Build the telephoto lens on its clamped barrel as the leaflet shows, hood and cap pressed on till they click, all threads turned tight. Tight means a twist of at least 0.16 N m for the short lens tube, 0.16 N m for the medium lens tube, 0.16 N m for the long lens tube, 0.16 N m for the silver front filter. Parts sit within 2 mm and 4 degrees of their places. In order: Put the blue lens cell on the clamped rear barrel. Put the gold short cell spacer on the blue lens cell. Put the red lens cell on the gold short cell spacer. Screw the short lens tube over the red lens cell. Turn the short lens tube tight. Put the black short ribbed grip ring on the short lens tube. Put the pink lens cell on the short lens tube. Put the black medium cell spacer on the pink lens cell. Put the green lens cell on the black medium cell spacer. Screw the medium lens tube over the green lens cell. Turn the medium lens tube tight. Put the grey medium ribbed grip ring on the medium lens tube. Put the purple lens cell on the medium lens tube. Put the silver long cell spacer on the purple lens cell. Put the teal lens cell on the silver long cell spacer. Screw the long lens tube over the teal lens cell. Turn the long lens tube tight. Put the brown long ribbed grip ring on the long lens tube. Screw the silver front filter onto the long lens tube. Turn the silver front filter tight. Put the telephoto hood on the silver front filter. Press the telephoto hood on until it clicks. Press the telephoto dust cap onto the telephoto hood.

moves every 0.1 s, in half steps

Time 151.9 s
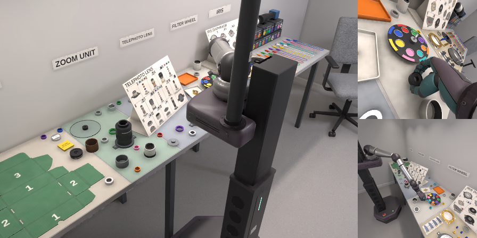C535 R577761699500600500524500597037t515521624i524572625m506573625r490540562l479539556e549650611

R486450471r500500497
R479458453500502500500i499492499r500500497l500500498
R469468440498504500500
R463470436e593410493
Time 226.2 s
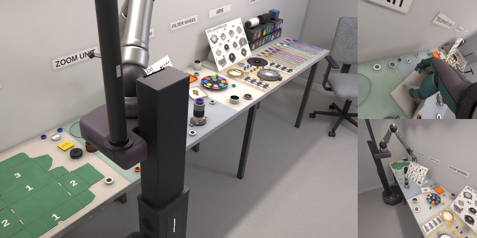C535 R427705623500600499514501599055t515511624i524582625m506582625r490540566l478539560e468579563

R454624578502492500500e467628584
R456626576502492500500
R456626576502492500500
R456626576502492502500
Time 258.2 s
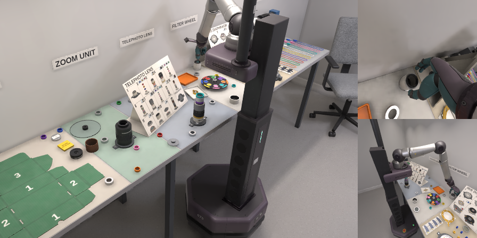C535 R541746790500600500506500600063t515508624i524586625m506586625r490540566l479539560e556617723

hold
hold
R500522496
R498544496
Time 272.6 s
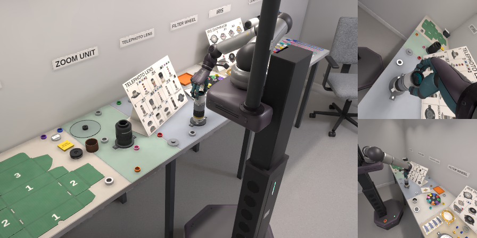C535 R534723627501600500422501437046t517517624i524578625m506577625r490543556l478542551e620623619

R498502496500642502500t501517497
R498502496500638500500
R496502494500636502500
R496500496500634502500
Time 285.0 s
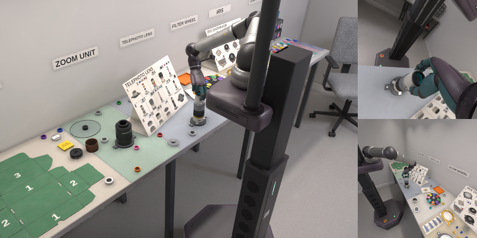C535 R534724627501600500517500401046t515517624i524577625m506578625r490543556l478542551e596626630

R498500500500644502500
R498500502502644502500
R498500502502644502500
R498500502502644502500t499517497
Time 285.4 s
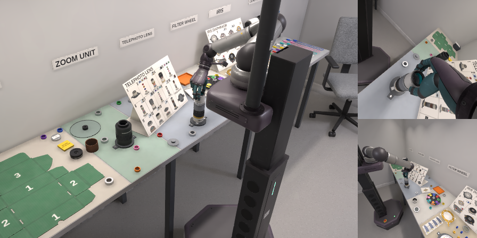C535 R534724627501600500440500420046t516517625i524577625m507578625r490543556l478542551e615624623

R498500502502644502500
R498500502502642502500
R498500502502638500500
R496500500502634502500t497518497i499490499m500491498
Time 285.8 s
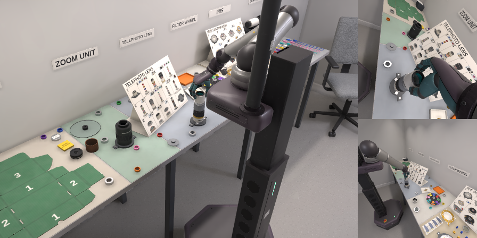C535 R534724626501600499401501487046t516516625i524576625m507577625r490543556l478542551e621612616

R496500500502632502500e334360529
R500498504504616500500
R504498506506578498500t502519497i499494499m499493499
R504498506506540498500
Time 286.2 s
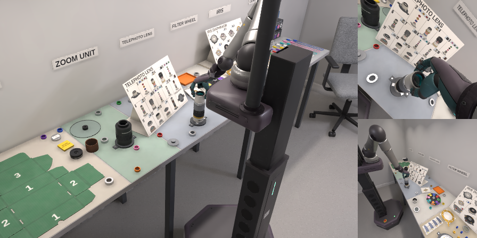C535 R533724626500600498413501550046t512514624i524574625m507576625r490543556l478542551e598593620

hold
hold
hold
R500500500500500500500
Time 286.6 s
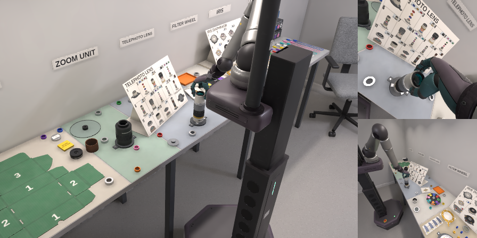C535 R533724626500600499417500556046t515515625i524575625m506576626r490543556l478542551e594592620

hold
Rt501520497m500493498
hold
R500500498500500500500
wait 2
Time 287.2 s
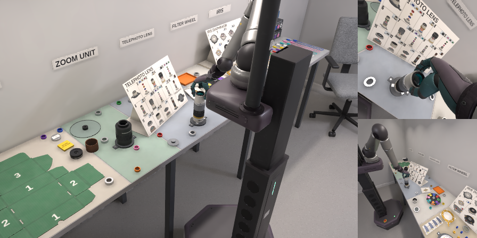C535 R533724626499600498418500557046t514515625i524575625m506577625r490543556l478542551e594592620

hold
hold
R500500498500500500500
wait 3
R502500502502500498500t501513498i500495499m500495499
R502498504504500498500t500503500i500499500m500499500e482492501
R502498504504496498500t500498500i500502500m500501500e480492501
R502500502502490500500t500497500i500504500m500504500e490494499
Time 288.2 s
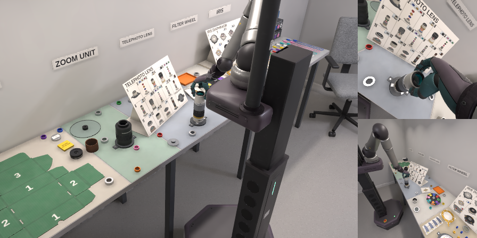C535 R533724626500600500417500556048t515513625i524576625m507577626r490543556l478542551e593591620

R500500502502474500500t499494500i500508500m500507500r500500501l500500501
R500500498500456500500t499493500i500509500m500508500r500500503l500499504
R498500494498430500500i499506500r500499503l501497504
R502500496500408500500t500498500r500498507l500499504e686618468
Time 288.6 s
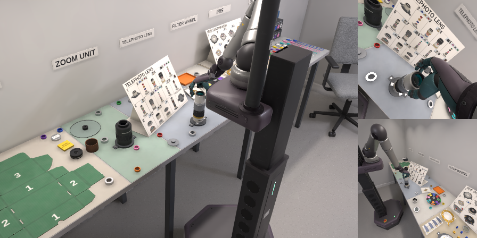C535 R532724626500600499407500537064t514506625i524585625m507585626r490542559l478540554e600594619

R506500502502392500500t501501500
R508496506502384500500r500500504l500500502
R506494506502378502500r500500502
R504494502500372502500r500500502l501500502
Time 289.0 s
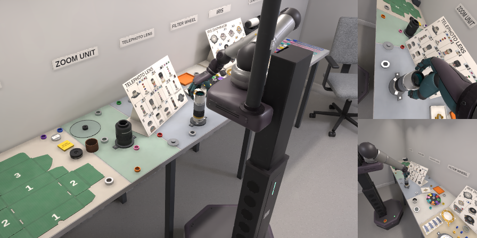C535 R533724627501600501403501475064t515507625i523585625m506586626r490541564l478540556e626620615

R500496500498370502500t500501500
R500496496498368500500l500500502
R498498496498368500500
R498498496498368500500
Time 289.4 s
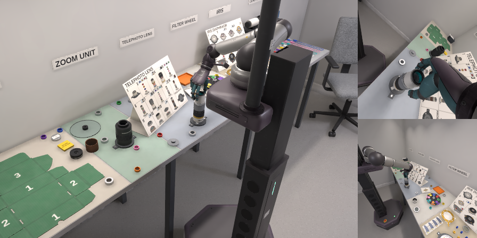C535 R534724627500600501445501417063t515508625i523585625m506586626r490541566l478540558e618631621

R498498496498368500500l501500501
R498498496498368498500
R498498494498368498500
R498498494500368498500e392486532
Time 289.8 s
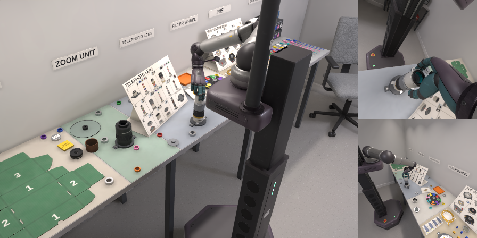C535 R534724627499600500516500401063t515508625i523585625m506586626r490541566l479540559e600632630

R498498496500394498500l500499500
R498498496500434498500
hold
hold
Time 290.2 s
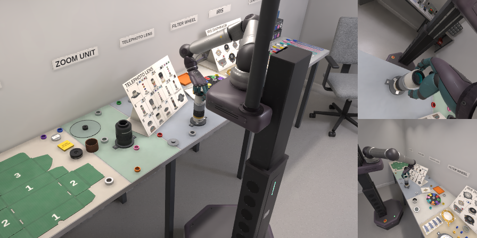C535 R533724627500600500558500419063t515508625i523585625m506586626r490540566l479539559e590630632

hold
hold
Rt500506500i500493500m500493500
Rt500511500i500488500m500488500
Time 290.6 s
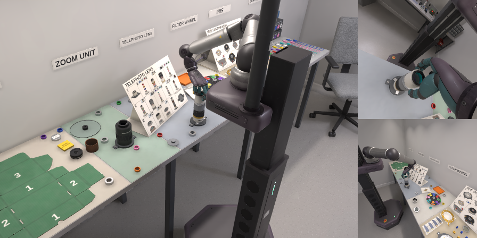C535 R533724627500600500559500419057t515510625i523582625m506583626r490540566l479539559e589630632

Ri500488500m500488500
Rt500510500i500501500m500498500
Rt500500499i500499499m500498499
Rt501511498i499493499m500493498r500500499l500501499
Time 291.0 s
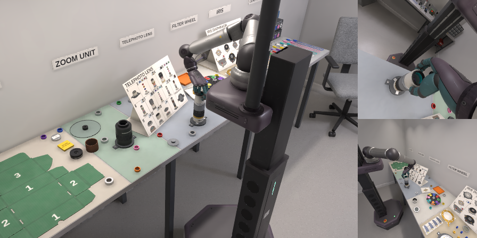C535 R533724627500600500559500419049t515516625i524580625m507580626r490540566l479539559e589630632

Rt501520496i499486498m499486496r500500497l501500497
Rt502526493i499483497m499483495
R500498500500506500500t502526494r500500497l501500497
R500498500500530500500t502527493i498483497m500483495r500500497l501500497
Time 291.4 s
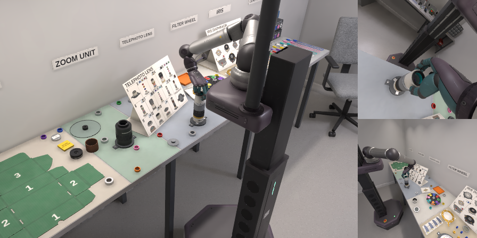C535 R533724627500600500558500418045t515518624i524578625m506578625r490540562l479539556e589630632

R500498500502558500500
R500498500502592500500r500500497l500500498
R500498500502614500500r500500497l500500498e594518473
R500498500500628502500
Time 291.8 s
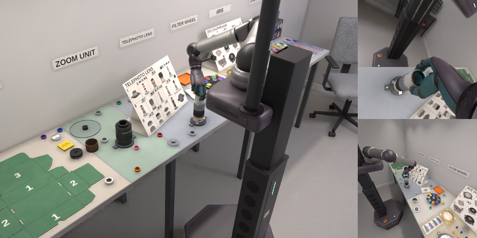C535 R534724627501600501512500401045t515518624i524578625m507578625r490540559l479539553e598631630

R500498500500634502500
R498498500500636502500r500501498l500501499
R498498500500634502500
R498498500500626502500
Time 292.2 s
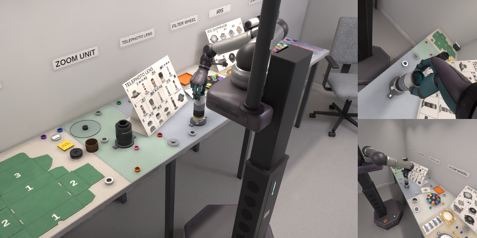C535 R534724627501600500442501419045t516517624i524577625m507578625r491541557l479540552e616632622

R498498500500616502500m499484496r499501499l500501499
R498498500500598502500
R498498500500582502500
R498498500500560502500t500529493r500502499l500501500
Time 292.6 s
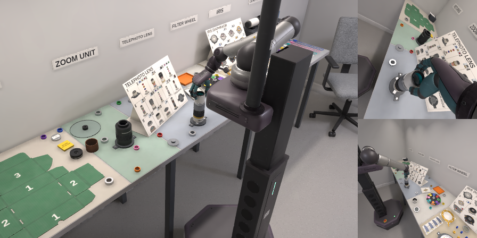C535 R534724626500600500408500460045t515516624i524576625m506577625r490542556l478541551e626626615

R498498502500544500500
R498498502502532500500
R498498502502526500500
R498498502502520502500
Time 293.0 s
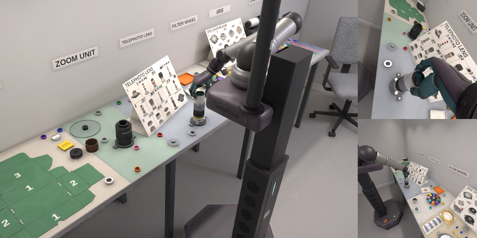C535 R534724626500600500403500477045t513516624i524576625m507577625r490543556l478542551e627621614

R498498504502516502500t505529493i498486498
R498498504500514500500
R498498504500512500500
R498498504500510500500
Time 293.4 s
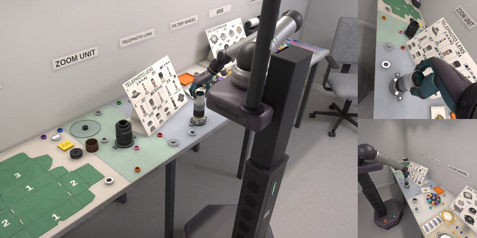C535 R534724626500600499401500484045t513516624i524576626m507577625r490543556l478542551e627619614

R498498504502510500500
R498498504502510500500t506530493i498486497
R498498504502510500500
R498498504500510500500
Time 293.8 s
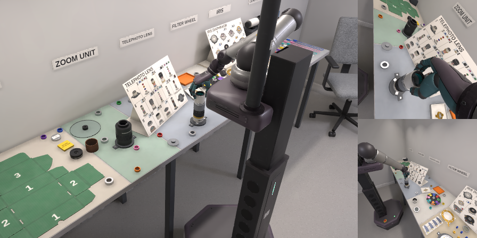C535 R534724626500600500401500488045t513516624i525575626m506577625r490543556l478542551e626617614

R498498502500510500500
R500498502500510500500
R500498502502510500500t507530493
R498498502502512500500
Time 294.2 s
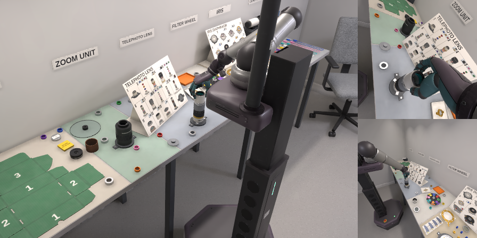C535 R534724626500600500400500492045t513516624i526575626m506576625r490543556l478542551e625615614

R500500498500498500500
Rt508530493i496486497
hold
hold
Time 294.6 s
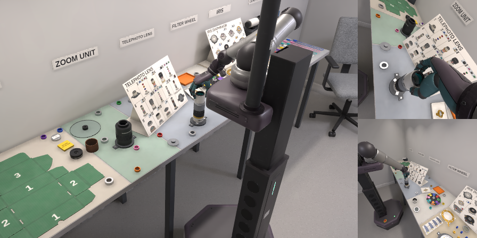C535 R534724626500600499400500490045t514516624i524576626m506576625r490543556l478542551e626616614

hold
Rt504516498i498493499m500493499
R500498500500504500500t499500500i501500500m500499500
R500496500t500498500i500502500m500502500
R500490498t500496500i500504500m500504500
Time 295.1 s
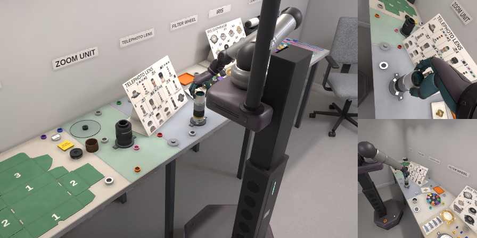C535 R534724627500600499400500492049t513514625i525578626m506578626r490543556l478542551e626615614

R500476498500500500500t501491500i499510500m500510500r500499502l500499501
R496460496500494500500t501487499i499514499m500513499r500497503l500500503
R479444489500470500500t501491500i499510500m501509500r500499505l500499503
R457436478500440500500t501496500r500499503l501498506
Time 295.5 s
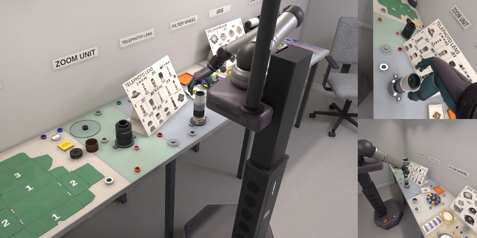C535 R532717626500600499401500483073t515502624i524591625m506590625r490541560l478541554e626613612

R436448469500412500500t501500500r500501505
R422468462500392500500t500501500i500499500r500499505l500500503
R414488459500382500500t500501500r500499505l500500502
R410498457500378500500
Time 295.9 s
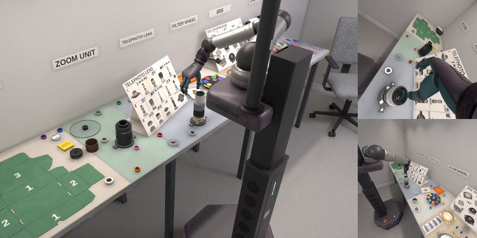C535 R520712620500600500428500431072t515503624i524590626m507590626r490540565l478540558e616621621

R410502457500378500500
R410504455500376500500l501500501
R410504455498376500500
R410504455498376498500
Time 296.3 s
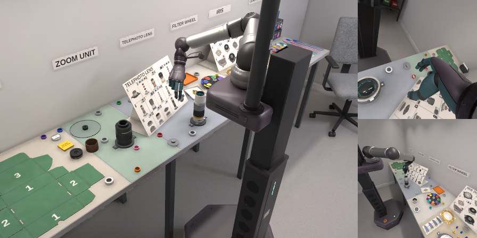C535 R505713614500600500490500401072t515503624i524590626m507590626r490540566l479539559e589628632

R412504455500376498500
R412506455500376500500
R412506455500376500500e311520476
R412506455500378500500
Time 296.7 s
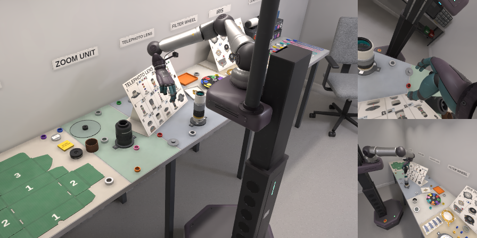C535 R490714607500600500557500418072t515503624i524590626m507590626r490540566l479539560e557631633

R412504455500378500500
R412506455500378500500
R412506455500376500500e344476420
R412504457502376500500e357472412
